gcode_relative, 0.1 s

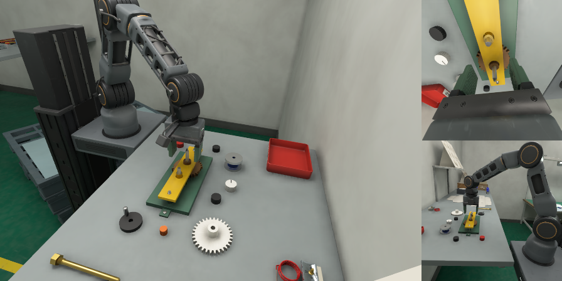R 432 -236 98, -1 0 -100, -100 -1 1, 64. Base. Camera 621 -750 482, -19 83 -53, 97 25 5

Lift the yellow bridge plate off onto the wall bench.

G91 G1 X-1.0 Y-2.1 Z-12.1
